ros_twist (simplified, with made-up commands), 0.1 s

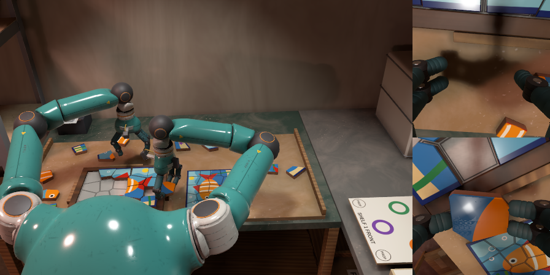R 407 -65 57, 1 2 -100, 95 -31 0, 49, tips 0 -35 133, 12 32 131, -12 32 131. L 599 94 67, 0 -1 -100, -12 99 -1, 70, tips 0 44 144, 12 -43 145, -12 -43 145. Base. Camera -572 -308 900, 83 9 -55, 9 -100 -4

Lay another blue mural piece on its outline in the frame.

right_twist: {linear: {x: 0.000, y: 0.000, z: 0.000}, angular: {x: 0.00, y: 0.00, z: 0.00}}
right_gripper: {position: 0.034}
right_thumb: {thumb_x: 0.000, thumb_y: 0.000, thumb_z: 0.000}
right_index: {index_x: 0.000, index_y: 0.000, index_z: 0.000}
right_middle: {middle_x: 0.000, middle_y: 0.000, middle_z: 0.000}
left_twist: {linear: {x: 0.000, y: 0.000, z: 0.000}, angular: {x: 0.00, y: 0.00, z: 0.00}}
left_gripper: {position: 0.070}
left_thumb: {thumb_x: 0.000, thumb_y: 0.000, thumb_z: 0.000}
left_index: {index_x: 0.000, index_y: 0.000, index_z: 0.000}
left_middle: {middle_x: 0.000, middle_y: 0.000, middle_z: 0.000}
cmd_vel: {linear: {x: 0.000, y: 0.002}, angular: {z: 0.04}}
